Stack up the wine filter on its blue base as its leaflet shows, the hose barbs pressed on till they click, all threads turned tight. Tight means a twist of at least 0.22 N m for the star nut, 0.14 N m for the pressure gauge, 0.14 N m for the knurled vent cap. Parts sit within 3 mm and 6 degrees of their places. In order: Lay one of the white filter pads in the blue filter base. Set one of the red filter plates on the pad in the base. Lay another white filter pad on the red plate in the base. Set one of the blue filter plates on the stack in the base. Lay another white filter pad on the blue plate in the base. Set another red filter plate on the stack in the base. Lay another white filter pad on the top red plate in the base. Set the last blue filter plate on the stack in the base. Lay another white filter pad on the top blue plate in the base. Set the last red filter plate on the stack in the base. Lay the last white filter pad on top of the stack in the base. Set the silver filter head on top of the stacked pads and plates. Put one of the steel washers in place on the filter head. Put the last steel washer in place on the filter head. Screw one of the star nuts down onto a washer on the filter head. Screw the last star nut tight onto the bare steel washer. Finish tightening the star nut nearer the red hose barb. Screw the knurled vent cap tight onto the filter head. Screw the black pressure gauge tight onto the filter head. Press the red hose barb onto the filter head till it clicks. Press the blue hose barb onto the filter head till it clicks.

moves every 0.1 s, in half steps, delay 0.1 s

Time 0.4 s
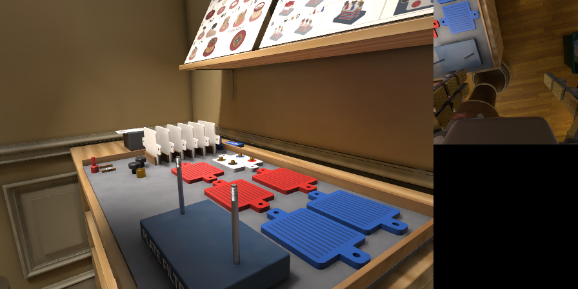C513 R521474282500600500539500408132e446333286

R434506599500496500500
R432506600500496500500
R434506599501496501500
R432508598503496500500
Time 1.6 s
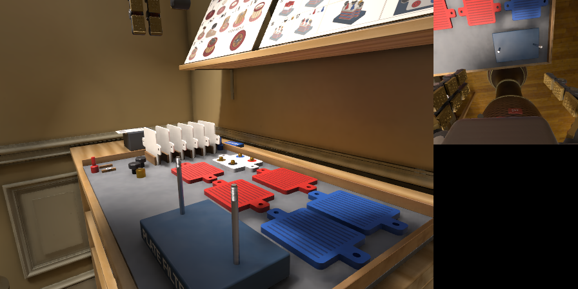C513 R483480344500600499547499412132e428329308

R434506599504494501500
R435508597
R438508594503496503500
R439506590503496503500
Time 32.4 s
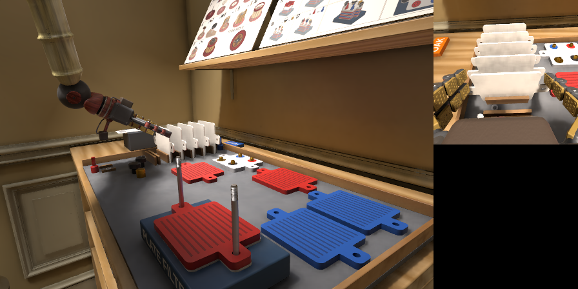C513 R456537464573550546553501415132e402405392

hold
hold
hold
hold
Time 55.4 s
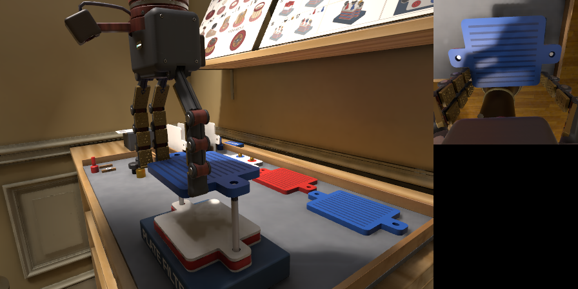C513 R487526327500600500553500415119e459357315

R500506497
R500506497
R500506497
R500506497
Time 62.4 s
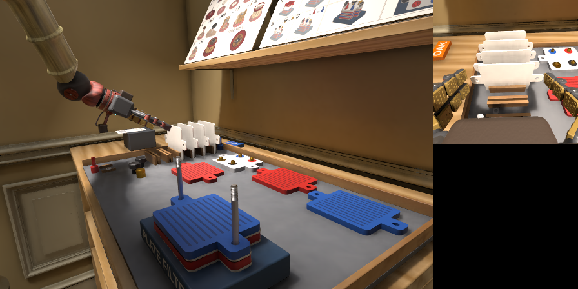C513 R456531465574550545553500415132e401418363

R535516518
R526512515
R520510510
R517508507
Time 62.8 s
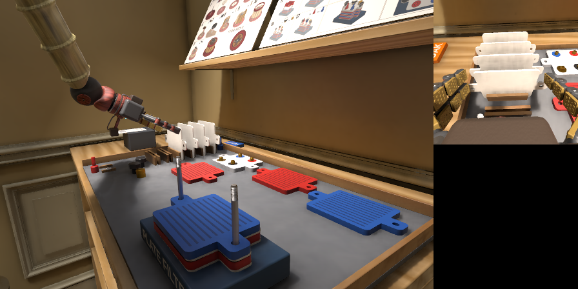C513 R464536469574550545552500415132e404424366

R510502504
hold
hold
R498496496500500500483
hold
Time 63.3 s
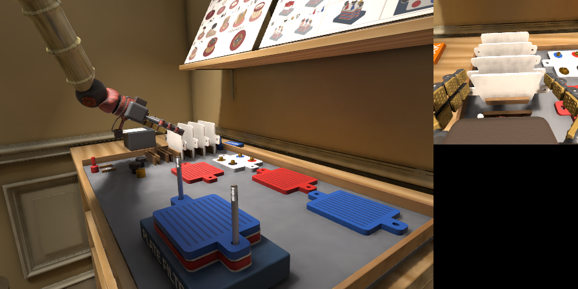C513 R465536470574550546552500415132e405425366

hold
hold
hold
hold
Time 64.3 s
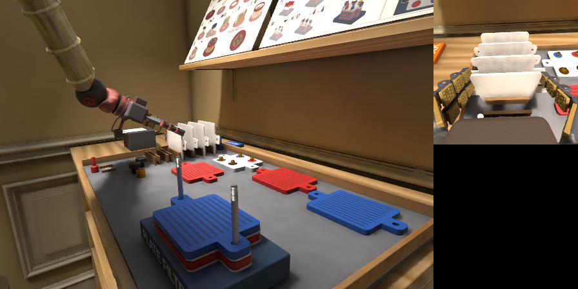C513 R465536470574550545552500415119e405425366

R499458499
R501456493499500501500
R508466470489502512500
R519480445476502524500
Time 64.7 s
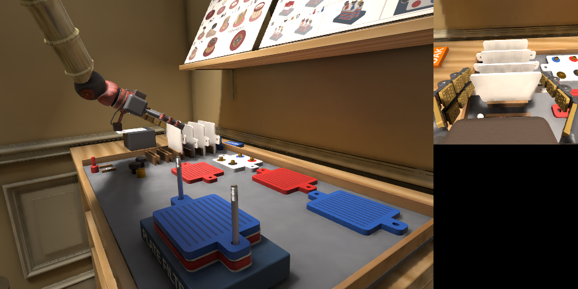C513 R465529469573551545553500415119e406417364

R525486429469502532500
R528486426468502533500
R527486425470504534500
R525486426469506534500
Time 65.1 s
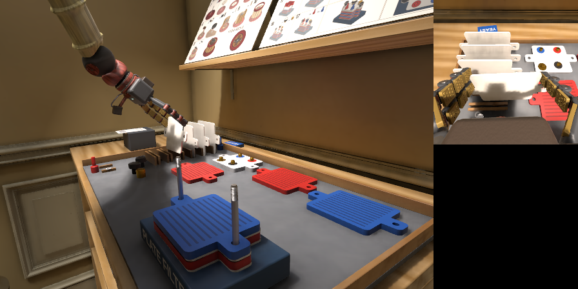C513 R469528457562570534553494415119e411402362

R527486425468506533500
R526486422468506533500
R529486419469506534500
R529486413469506534500
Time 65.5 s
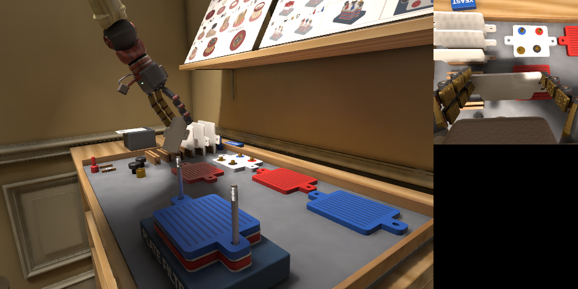C513 R475525443545588516553489416119e422385365

R531486410469506534500
R533486406469508534500
R534486402471508536500
R534486399471508536500
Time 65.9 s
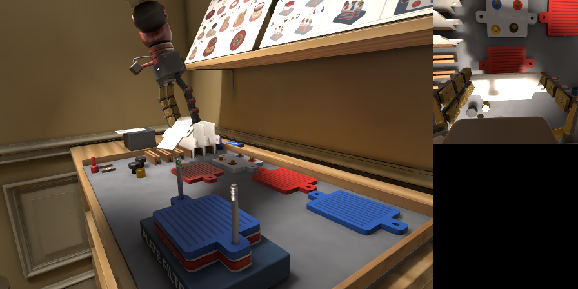C513 R481523425522597496552485416119e434376365

R535486394474508536500
R537488391476508533500
R539488390481506531500
R539488390482504529500
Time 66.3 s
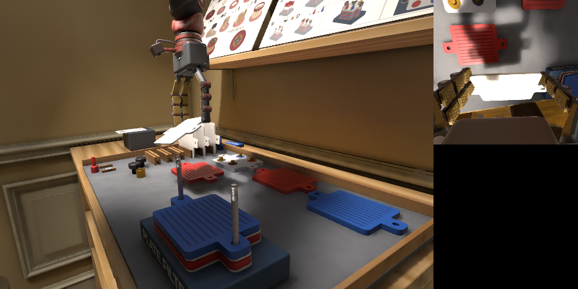C513 R488521404498598480552484416119e447376360

R539488393486504525500
R539490393487504523500
R537492391491504522500
R539492393496502520500
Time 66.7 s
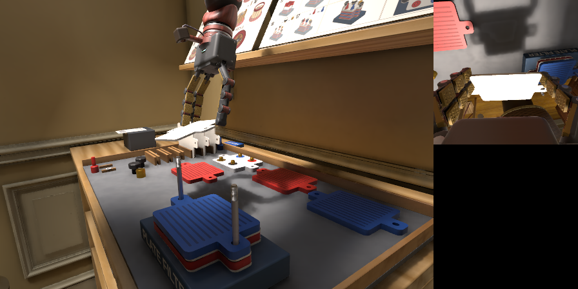C513 R496520383479593471553486416119e460377352

R539492393498502517500
R538494394500502516500
R539494396502500515500
R539496398504500514500
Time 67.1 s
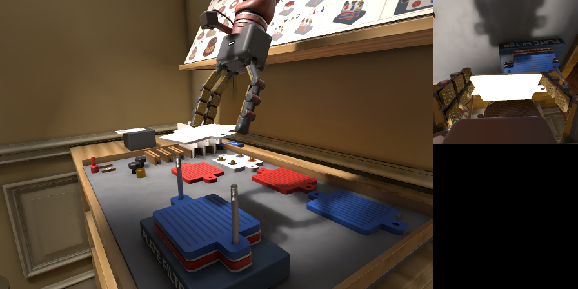C513 R503519361466589471553493415119e470378341

R533502412504500511500
R523512432502500507500
R512524462
R505530486500498500500
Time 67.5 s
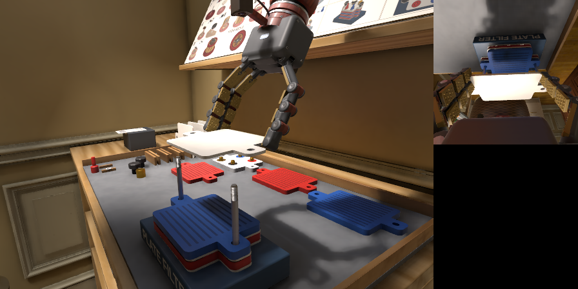C513 R510520343458587474553500415119e478379331

R499522499
R496508499500500500500
hold
R498496496
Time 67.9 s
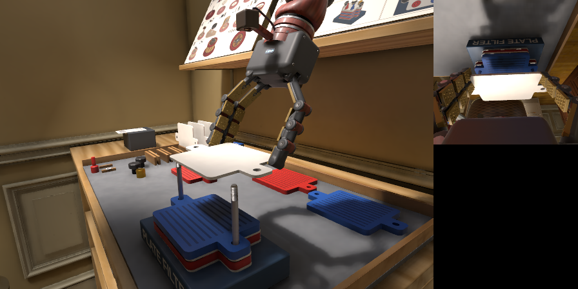C513 R511525342458587473553500415119e480383331

R497496495
R484500488499500501500
R469502478497500503500
R465502477
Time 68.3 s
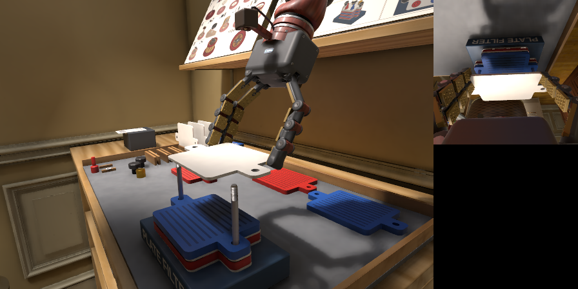C513 R510525341457586473553500415119e479383330

R472500480500500503500
R481500486
hold
hold
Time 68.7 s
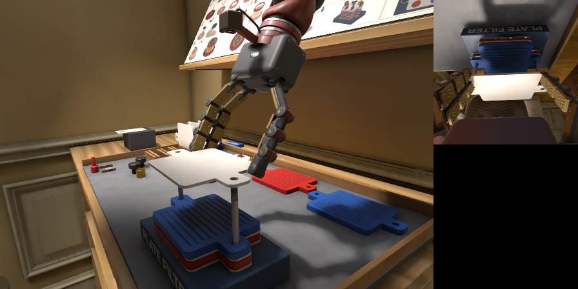C513 R504526337456585473553500415119e478381329

hold
hold
R499500499
R499504499
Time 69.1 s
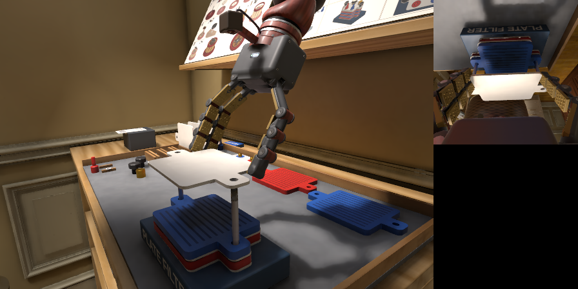C513 R504526337456585473553500415119e478382329

R500508497
R500508497499500499500
R498508496
R497506497
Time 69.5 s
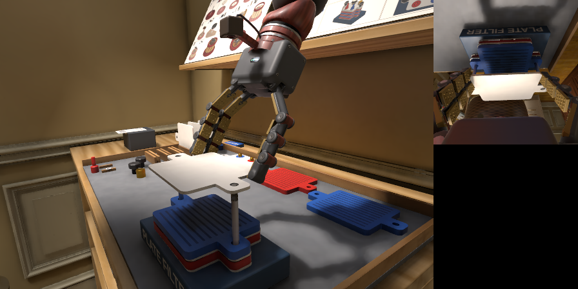C513 R504528337456585472553500415119e479383330

R499506499
R499506499
R500508497
R500508497
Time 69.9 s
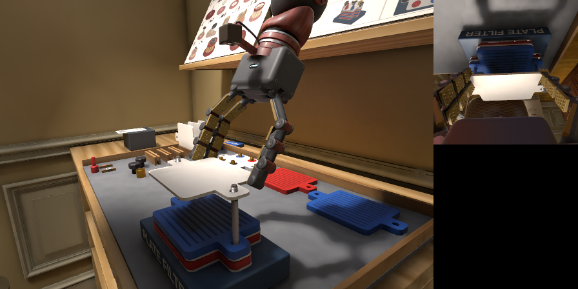C513 R504530337456585472553499415119e479385330

R500506497
R497506497
hold
hold
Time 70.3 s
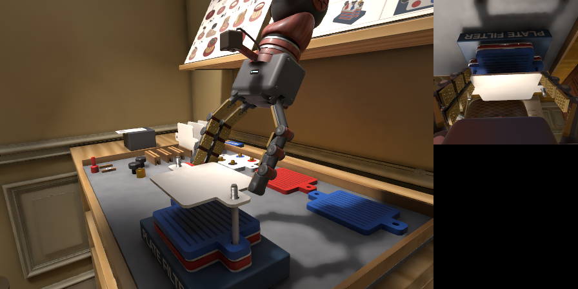C513 R504532337456585472553499415119e480386330

R500496497
hold
R500500497
R500516497501500499500
R497532497504500496500
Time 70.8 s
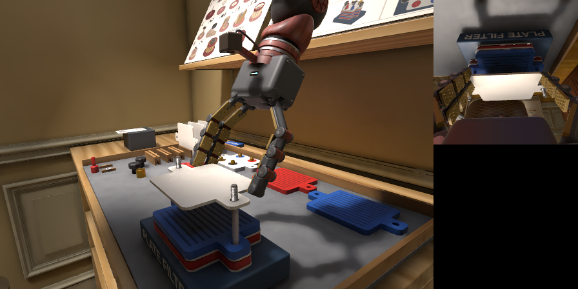C513 R504532337456585472553499415119e480386331

R497532497509500487500
R500518497513500479500
R498510496513500482500
R497508497509500490500
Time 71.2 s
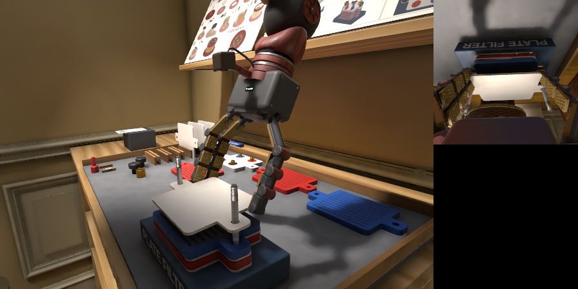C513 R504538337464591477553499415119e479385329

R499506499504500496500
R500502497
hold
hold
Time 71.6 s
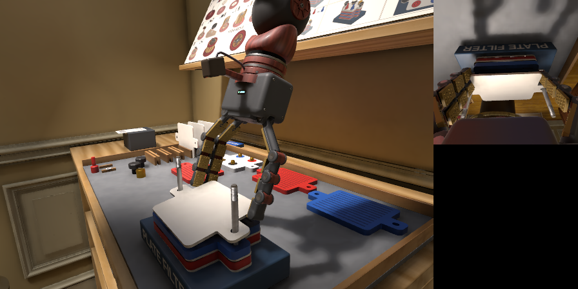C513 R504540337467592479553500415119e478385329

R497496497500500500513
hold
hold
R500496497
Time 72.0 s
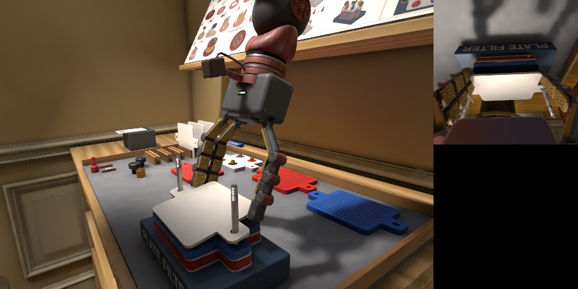C513 R504540337467592479553500415119e478385329

hold
hold
hold
hold
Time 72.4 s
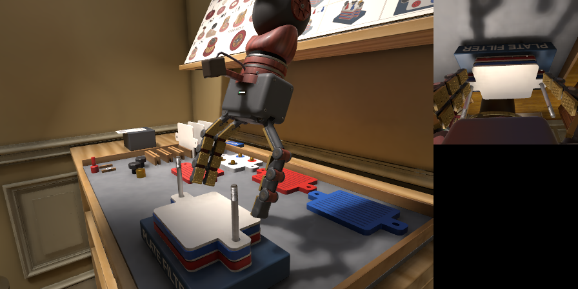C513 R504540337467592479553500415132e478385329

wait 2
R506476505501500499500
R515458519503500497500
R530468548506500490500
R537496576510500482500
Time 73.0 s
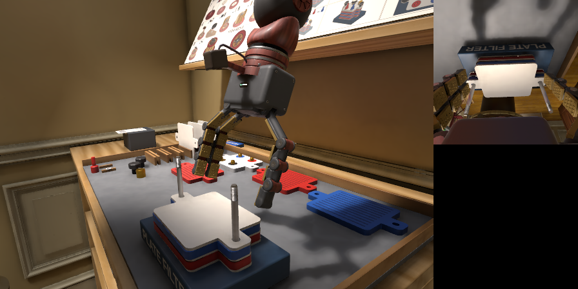C513 R505536339468593480553500415132e477382329

R543512597514500478500
R546516605516500476500
R546518605517500478500
R547518603518500476500
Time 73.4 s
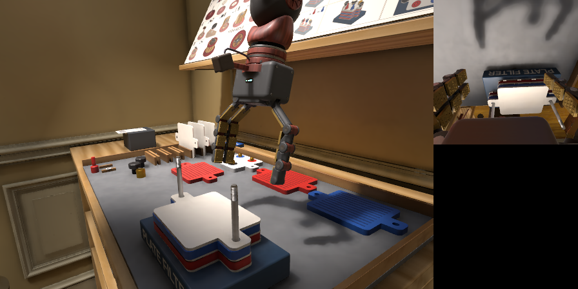C513 R514537357481597487553499415132e475384335

R549516605518500473500
R547516603518500473500
R546514602517500475500
R543514594517500478500
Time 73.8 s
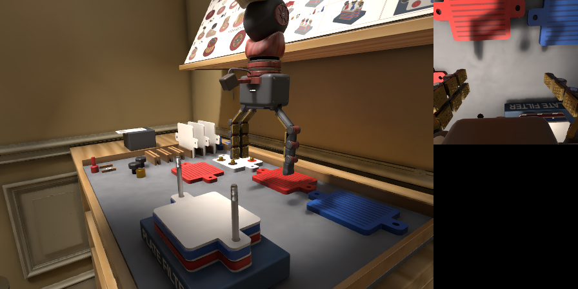C513 R524542379498600498553499415132e473389343

R534510576513500482500
R523506552511500488500
R512500526507500493500
R503498505504500496500
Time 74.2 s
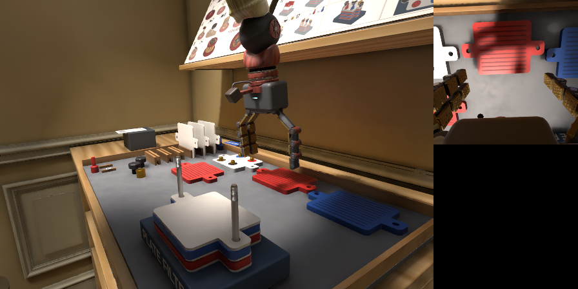C513 R532544395510599506553500415132e472394349

hold
hold
R500518497
R500540497
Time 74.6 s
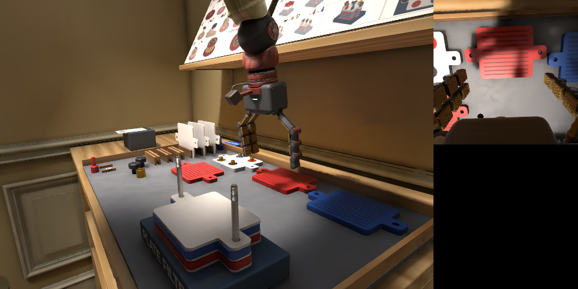C513 R533545396512599507553500415132e472395350

R497548495
R500536497
R498528496
R498524496
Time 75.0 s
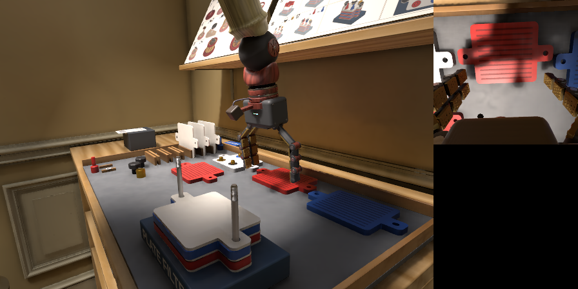C513 R533553396512599507553500415132e473401351

R498514496
hold
hold
R497496497500500500478
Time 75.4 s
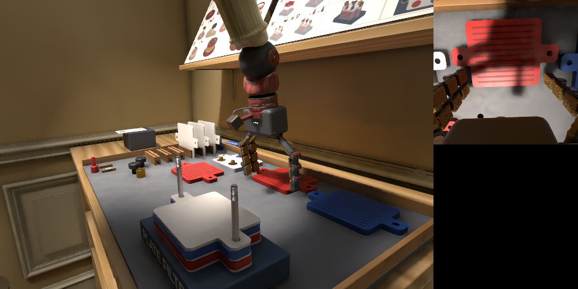C513 R533557396512599507553500415132e474404351

hold
hold
hold
R500496497
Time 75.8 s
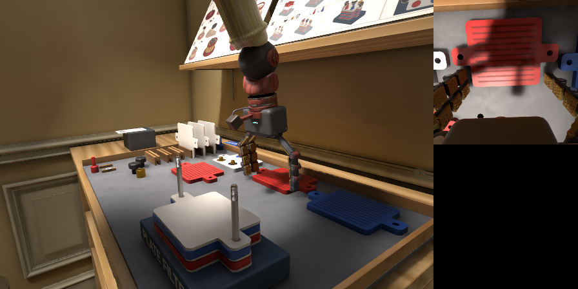C513 R533557396512599507553500415131e474404351

hold
hold
hold
hold
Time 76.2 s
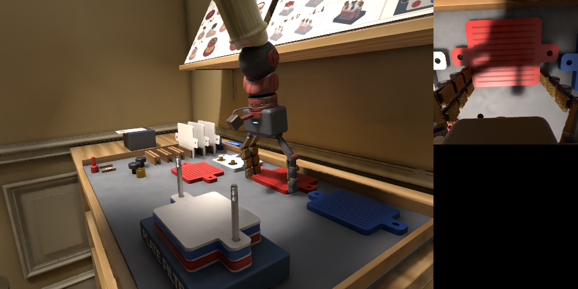C513 R533557396512599507553500415119e474405351

hold
hold
hold
R499476499
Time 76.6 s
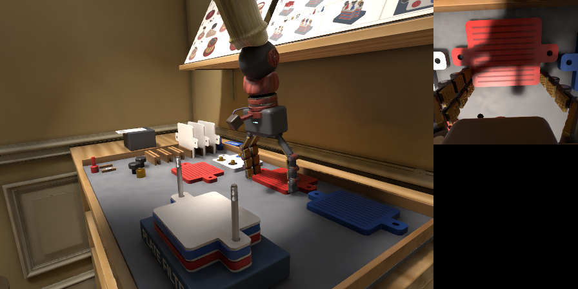C513 R533557396512599507553500415119e474404351

R497456495
R484432475
R464426450500500500500
R454422435
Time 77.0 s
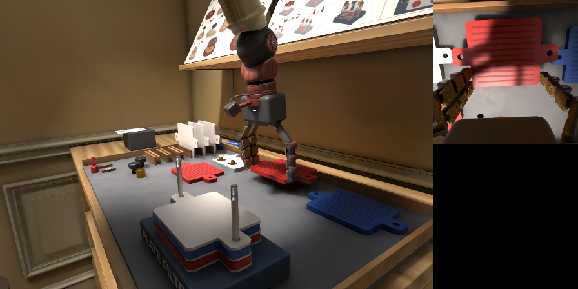C513 R529546391512599507553500415119e471393347

R449426428
R447434424
R447442421
R444448418
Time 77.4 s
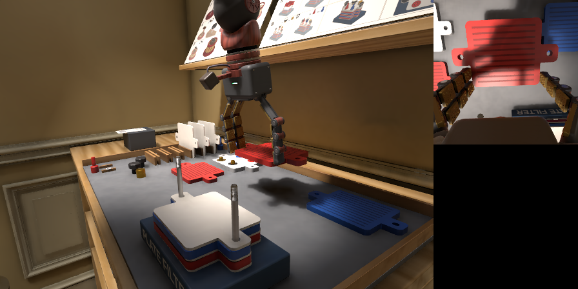C513 R520534379513599508553500415119e466379341

R441452416
R438456413
R439460412
R439464412
